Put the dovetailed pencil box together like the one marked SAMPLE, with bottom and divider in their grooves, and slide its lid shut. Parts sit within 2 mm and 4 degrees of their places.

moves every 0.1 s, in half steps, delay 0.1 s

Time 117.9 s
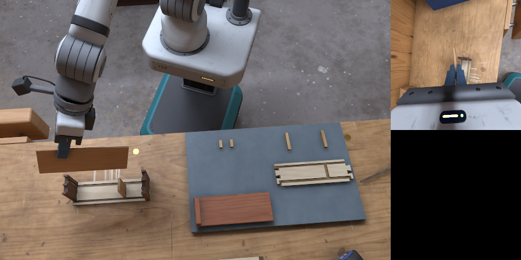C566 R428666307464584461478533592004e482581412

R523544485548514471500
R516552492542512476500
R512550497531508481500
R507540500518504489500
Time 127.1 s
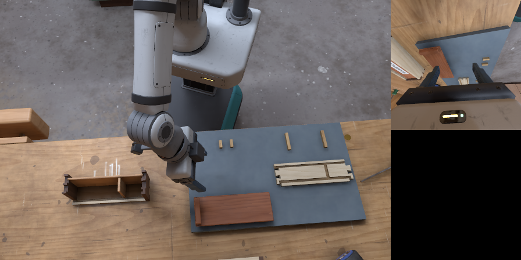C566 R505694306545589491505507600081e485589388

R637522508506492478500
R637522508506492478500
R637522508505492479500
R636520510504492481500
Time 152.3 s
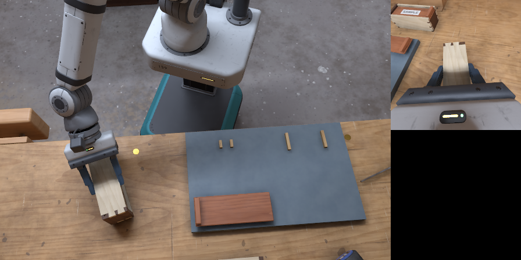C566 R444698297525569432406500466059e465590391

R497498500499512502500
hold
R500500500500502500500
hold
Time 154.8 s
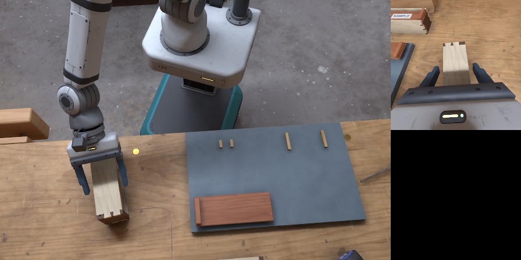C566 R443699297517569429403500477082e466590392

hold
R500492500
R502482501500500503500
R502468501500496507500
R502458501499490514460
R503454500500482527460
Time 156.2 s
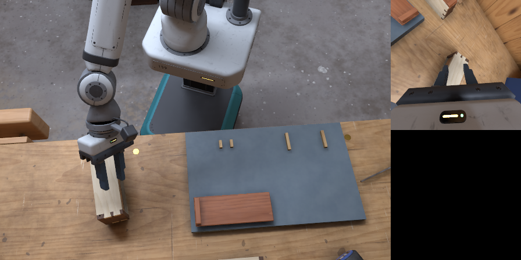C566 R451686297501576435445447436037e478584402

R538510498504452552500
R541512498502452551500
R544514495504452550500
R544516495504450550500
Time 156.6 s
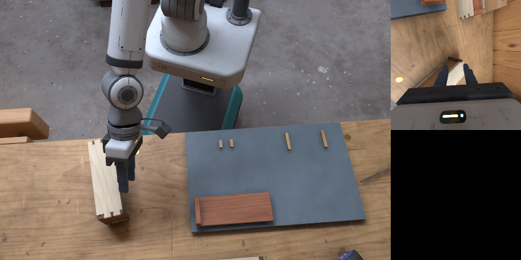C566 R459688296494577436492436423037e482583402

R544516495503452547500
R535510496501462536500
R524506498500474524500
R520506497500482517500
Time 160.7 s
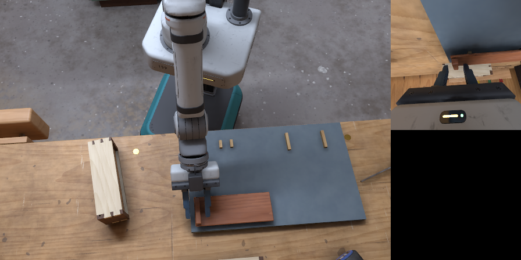C566 R498707282506565424600500508037e492593380

hold
R500500500
hold
hold
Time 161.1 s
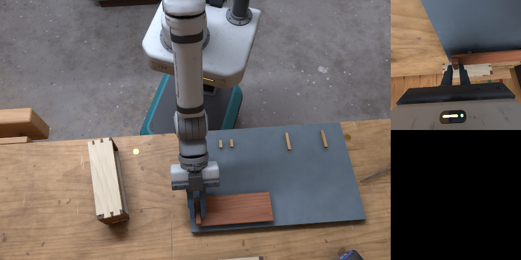C566 R498707282506565424600500507012e492593380

hold
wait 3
R500492500
R498480503501502498500
R487462511507508497500
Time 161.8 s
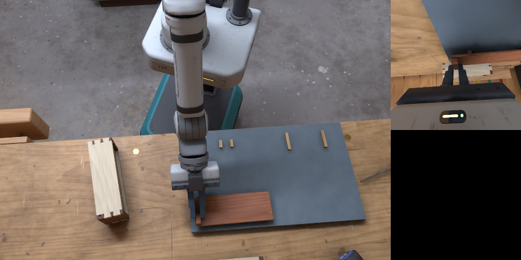C566 R498706282506565424600500507011e492593380

R475450521514512495500
R466450527516514492500
R460460531516516492500
R458466531517518493500
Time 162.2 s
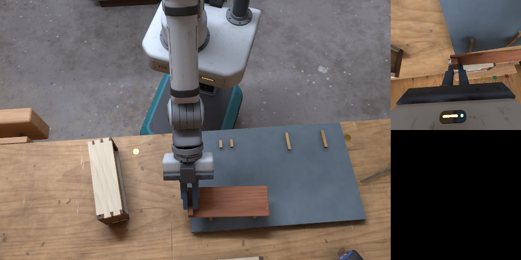C566 R493697286503571429600495499011e491588389

R450464538520520492500
R430462555527526487500
R410462573532534484500
R400464583534538480500
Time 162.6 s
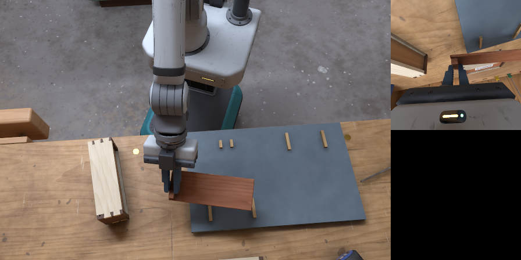C566 R483691294498580439598491484011e488584400

R395470587537542480500
R395476587536544477500
R397480588538546475500
R398484589537546473500
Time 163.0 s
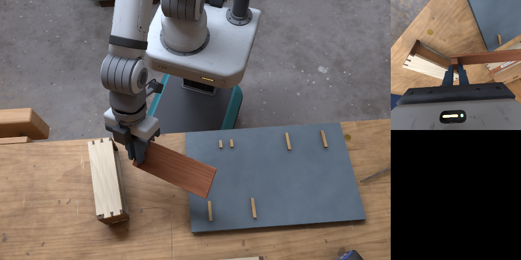C566 R460684314498593464585483451011e484581411

R399488588538546471500
R400492586539546467500
R407496583540546462500
R414502581538544458500
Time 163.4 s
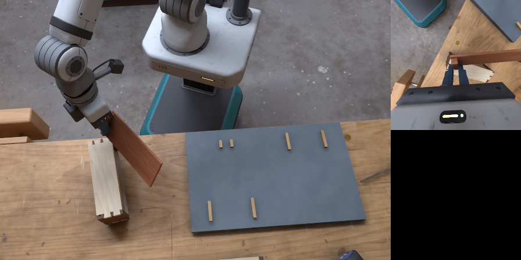C566 R441681332512599488561483422011e478582411

R421508574539540457500
R433516565539536454500
R446524554537530453500
R461530541529522457500
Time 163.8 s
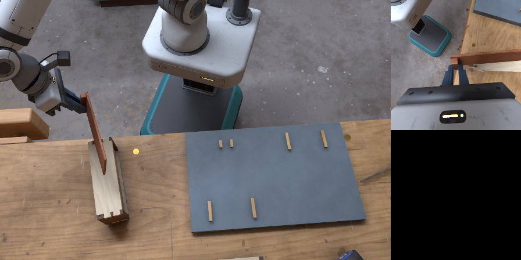C566 R426682346542590506533491406011e463587403

R476530527523514465500
R489524515515506476500
R497516508509502487500
R500508503
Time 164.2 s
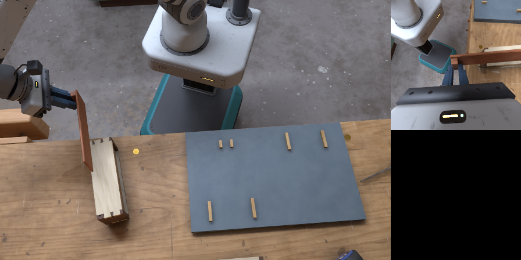C566 R421688351562577514523499403011e447595395

hold
R500500500
hold
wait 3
R498500513
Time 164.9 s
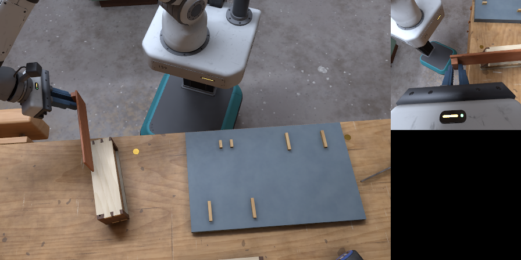C566 R422688351563577515523500403011e446596394

R493500530
R488498553
R483498571
R480504585
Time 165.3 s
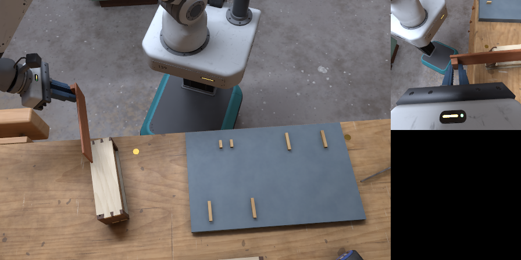C566 R420688359563577514523500403011e446595397

R479510586498500499500
R484528573497500498500
R488546551496500499500
R494570528494500498500
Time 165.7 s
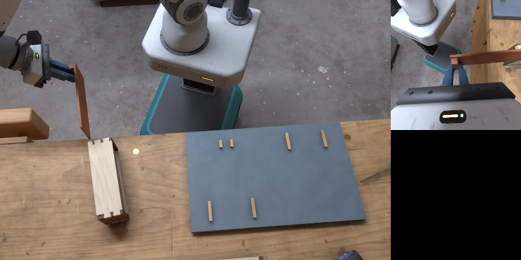C566 R416692375564576513522497403011e445593404

R497582510491500499500
R499582502491500499500
R501572496491500499500
R503552492
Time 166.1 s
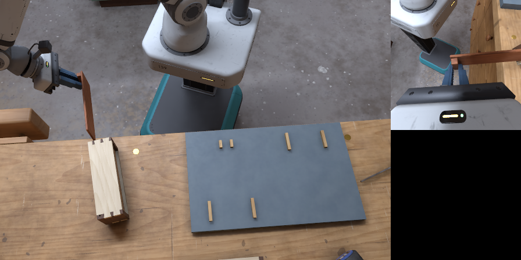C566 R416708377565576509522492403011e438598403

R503532490496500499500
R503514490
R501504491
R501500496
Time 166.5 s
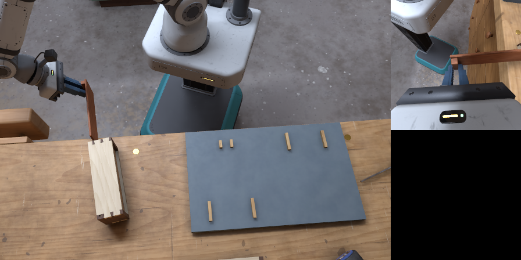C566 R416715375565576507522489403011e433602401

hold
hold
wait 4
R501498496
R502498494
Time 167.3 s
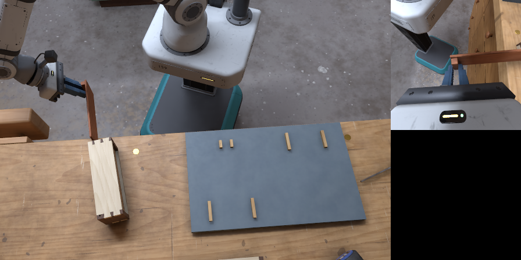C566 R416715375565576507522489403011e433602400

R503498490499500502500
R503500490
R503502490
R500504493
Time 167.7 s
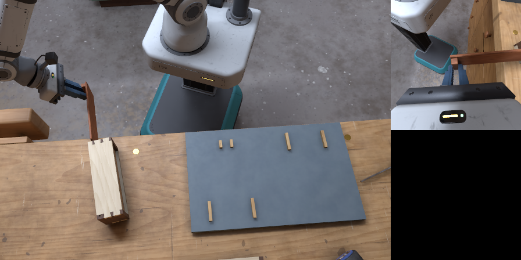C566 R417714373565576506522489403011e434601400

R501504496
R500502497502500501500
R501498496503500502500
R502492494506500502500
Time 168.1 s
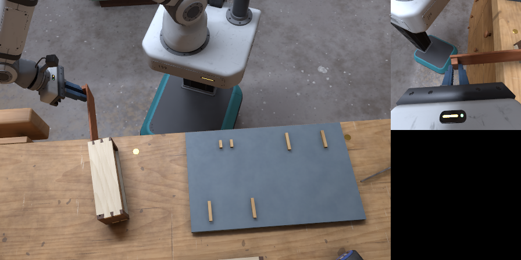C566 R417715371564576507522490403011e434602399

R503490492506500502500
R503490492506500502500
R501490491506500502500
R503488490507500500500
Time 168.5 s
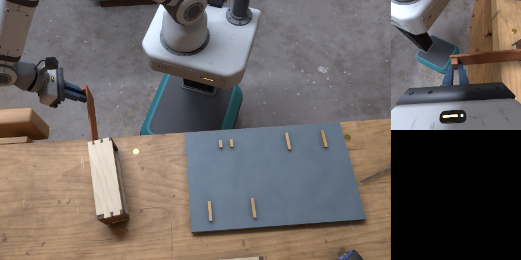C566 R417713370563577510523494403011e435601398

R505488486507500500500
R505490484504500501500
R503492485504500501500
R503492490
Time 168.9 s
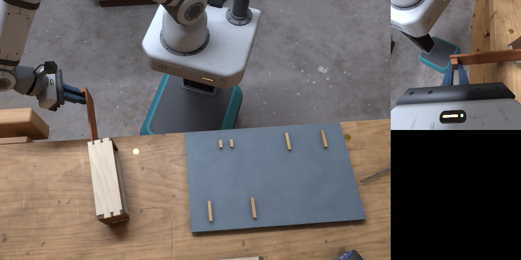C566 R418711367563577513523498403011e437601396

R502496494
hold
hold
hold
hold
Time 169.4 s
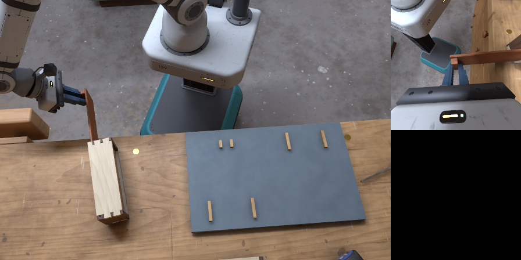C566 R418710366563577514523500403011e437601395

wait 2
R501498496
R503498490
R504498478500498500500
R505498469
R509498457
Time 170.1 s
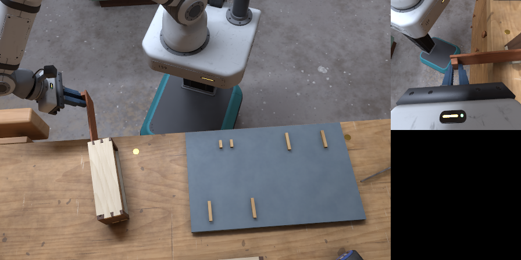C566 R419710364562577515523500403011e438602394

R512498449
R514498443
R515500439
R516500437
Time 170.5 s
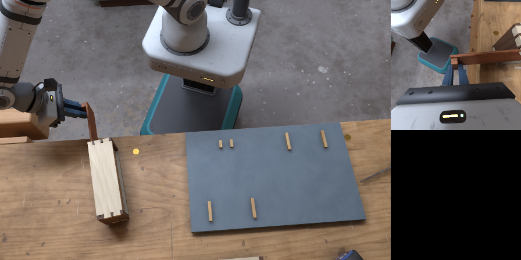C566 R420710355562577515524500403011e438604389

R516500437
R516500437
R515500439
R515500442
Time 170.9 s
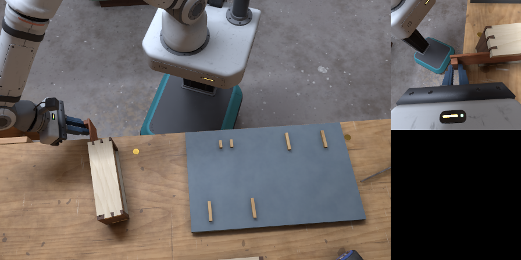C566 R424710343562577515524500403011e440607382

R514500446
R512500457
R508500469
R504498481
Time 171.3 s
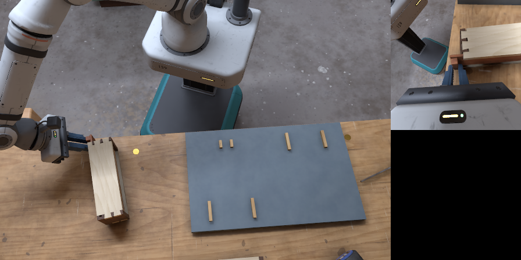C566 R427710330562577515524500403011e441610377

R504498488
hold
hold
hold
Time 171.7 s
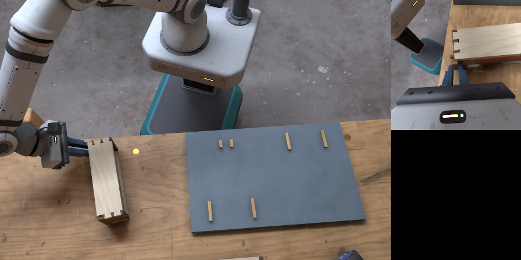C566 R428710327562577515524500403011e441611375

hold
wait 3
R501500498
R501500496
R502500494
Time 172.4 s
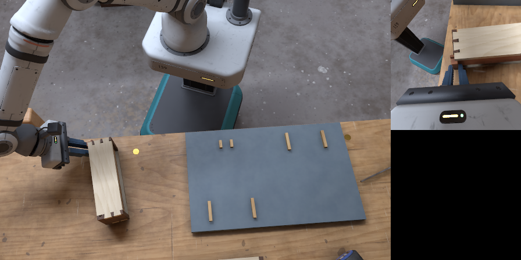C566 R428710327562577515524500403011e441611375

R502498494
R502498494
hold
hold
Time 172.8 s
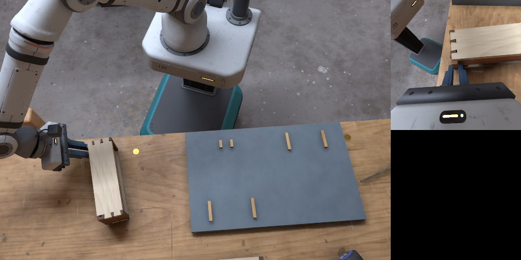C566 R428710326562577515524500403011e441612374

R500500500
hold
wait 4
R500500500500500500518
hold
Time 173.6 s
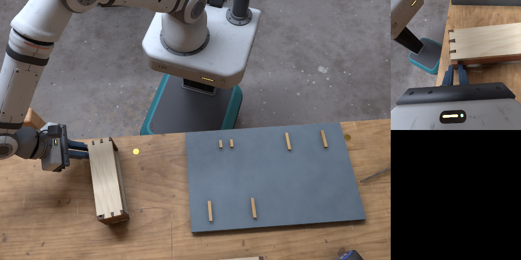C566 R428710325562577515524500403011e441612374

hold
hold
hold
hold
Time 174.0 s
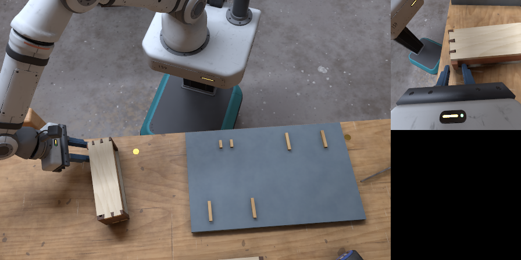C566 R428710325562577515524500403029e441612374

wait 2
R494492498
R487484498
R481468496
R478450494
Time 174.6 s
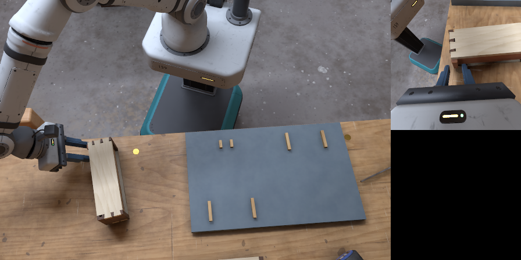C566 R426708325562577515524500403029e441612374

R480434493
R485430497
R490442497
R494460498
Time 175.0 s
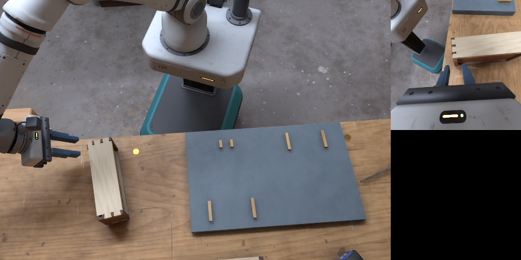C566 R422695324562577515523500403029e441610377

R497480498
R500492500
hold
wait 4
R503500502498506499486
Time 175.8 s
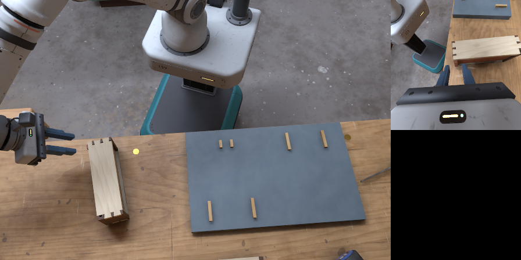C566 R422692324562577515524500403029e442608378

R507500507495514496500
R514500515490528493500
R518502520489542492500
R520504524487554491500
